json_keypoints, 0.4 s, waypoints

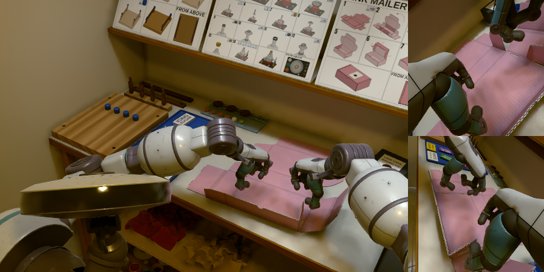R 781 -171 934, -4 7 -100, 61 79 3, 26, tips 24 26 133, 25 90 135, 8 54 93. L 801 1 893, 1 -2 -100, -96 27 -1, 26, tips 24 -26 133, 25 -91 135, 8 -54 93. Base. Camera -222 -468 1852, 69 44 -57, 54 -84 0
{"right": {"points": [786.6, -179.7, 1053.3, 767.2, -189.4, 933.1, 795.5, -152.9, 934.4], "thumb": [24.1, 25.6, 133.1], "index": [24.7, 90.3, 135.1], "middle": [8.3, 54.1, 92.7]}, "left": {"points": [800.2, 2.9, 1013.2, 779.0, 7.0, 893.0, 823.1, -5.6, 893.5], "thumb": [23.7, -26.2, 133.0], "index": [24.6, -90.7, 135.3], "middle": [8.4, -54.2, 92.6]}, "base": [0.0, 0.0, 0.000]}

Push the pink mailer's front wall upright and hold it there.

{"right": {"points": [761.9, -117.0, 1029.5, 721.8, -136.7, 915.7, 762.4, -114.1, 907.3], "thumb": [24.1, 25.4, 132.9], "index": [24.4, 90.3, 135.0], "middle": [8.3, 54.1, 91.9]}, "left": {"points": [762.2, 27.5, 1021.2, 739.7, 30.2, 901.1, 784.9, 21.5, 901.3], "thumb": [23.8, -26.1, 132.9], "index": [24.4, -90.5, 135.8], "middle": [8.5, -54.2, 92.7]}, "base": [0.0, 0.1, 0.000]}
